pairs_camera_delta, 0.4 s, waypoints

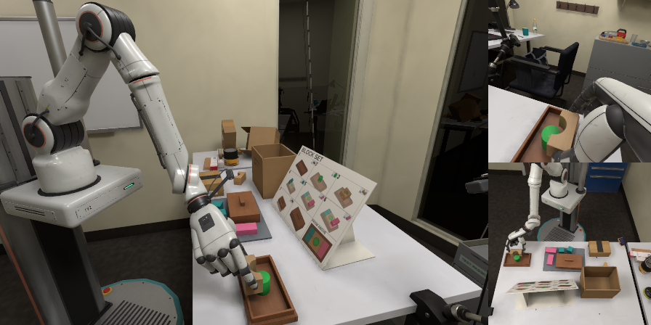R 9 274 619, 50 81 29, 19 22 -96, 57, tips 21 12 177, 21 118 178, 9 64 90, -14 60 80, -31 59 73. Camera 1295, -4 -94 -34

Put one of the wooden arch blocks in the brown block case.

position x=+7 y=+4 z=+4 rotation rx=+0.0 ry=+0.1 rz=+0.0 grip=-15 thumb thumb_x=+1 thumb_y=+21 thumb_z=-2 index index_x=+2 index_y=-20 index_z=-1 middle middle_x=+0 middle_y=+0 middle_z=+0 ring ring_x=+0 ring_y=+0 ring_z=+0 little little_x=+1 little_y=+0 little_z=+0
